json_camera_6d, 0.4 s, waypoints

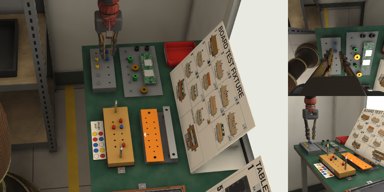R -132 -165 1750, -7 60 79, 99 -6 14, 22. Camera 1386, 7 -60 -80
{"arm": {"position": [-0.132, -0.165, 1.750], "rotation": [-0.129, -0.796, 0.592, 0.989, -0.058, 0.136], "gripper": 0.022}}

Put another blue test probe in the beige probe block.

{"arm": {"position": [-0.133, -0.148, 1.772], "rotation": [-0.128, -0.796, 0.592, 0.989, -0.058, 0.136], "gripper": 0.022}}
